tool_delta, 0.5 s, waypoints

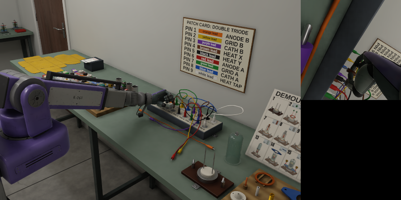R 136 630 1257, 90 17 -40, 41 -3 91, 0, tips 18 37 103, 19 59 103, 7 33 70, -8 28 64, -17 31 56. Base. Camera 708, 0 43 90, 100 -1 0

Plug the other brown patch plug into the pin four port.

R508499501500500500500t501505497i500495498m500500500r500500499l501500501
